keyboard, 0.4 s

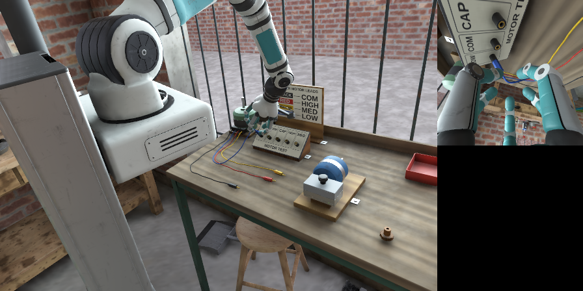R 72 535 1103, -37 86 35, -92 -29 -26, 48, tips 0 -32 146, 30 -10 147, 19 26 147, -19 26 147, -30 -10 147. Base. Camera 663, -7 48 88, 99 15 0

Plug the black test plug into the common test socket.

> a31 r5 s54 k4 e19 l6
